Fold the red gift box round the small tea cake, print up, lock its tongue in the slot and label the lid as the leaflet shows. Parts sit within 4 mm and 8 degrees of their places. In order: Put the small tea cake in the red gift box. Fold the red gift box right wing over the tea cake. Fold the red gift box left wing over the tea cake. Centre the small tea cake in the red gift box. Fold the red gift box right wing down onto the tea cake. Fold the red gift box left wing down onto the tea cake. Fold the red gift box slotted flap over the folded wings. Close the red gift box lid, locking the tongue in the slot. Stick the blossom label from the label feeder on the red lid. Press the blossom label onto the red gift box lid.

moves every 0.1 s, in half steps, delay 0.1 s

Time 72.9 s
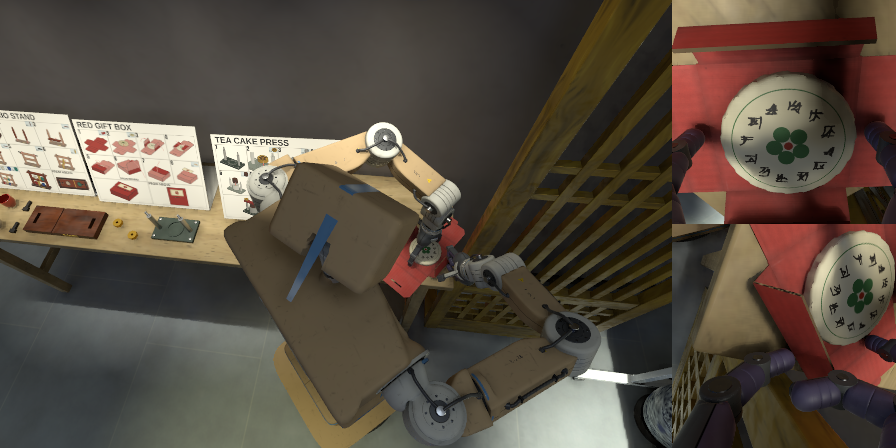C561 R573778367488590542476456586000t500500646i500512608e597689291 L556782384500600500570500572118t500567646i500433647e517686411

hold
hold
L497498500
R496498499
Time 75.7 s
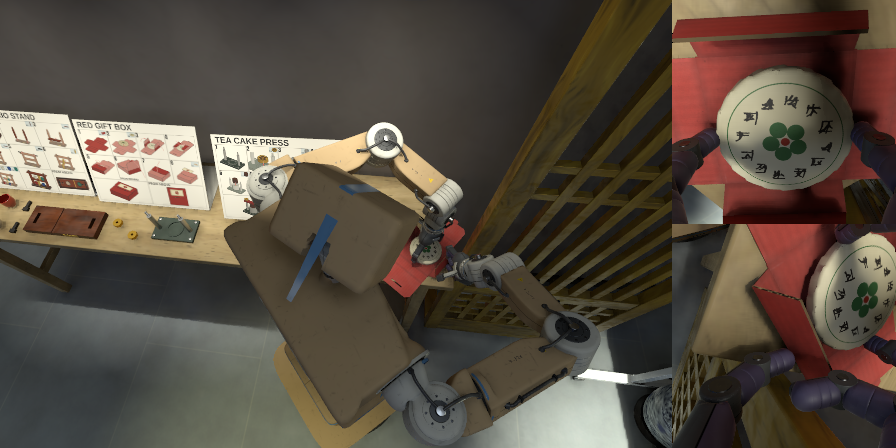C561 R573778367488590542476456586000t500500646i500512608e597689291 L557780384500600500570500572094t500556647i500446647e517685410

R492498506 L481496510
R487496510 L478496513
R483496514 L480496514
R481498516 L480498514
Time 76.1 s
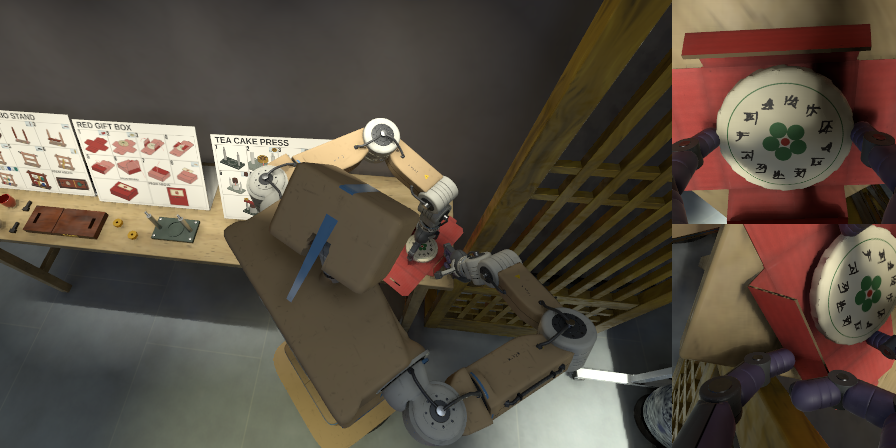C561 R571778369488590542475456586000t500500646i500512608e596689293 L554780386500600500570500572094t500556647i500446647e516685413

R481498516 L480498511
R480496514 L486496507
R481496513
R488498508
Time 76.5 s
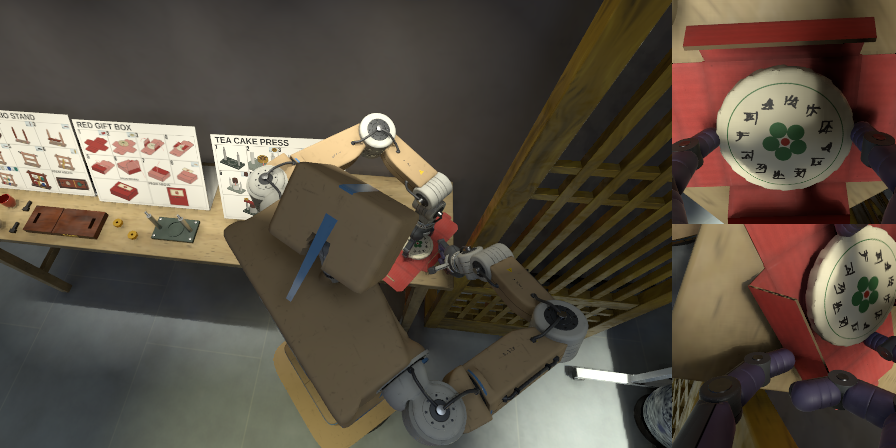C561 R567778373488590542475456586000t500500646i500512608e594690297 L551780389500600500570500572094t500556647i500446647e514684417

hold
L498498499
hold
hold
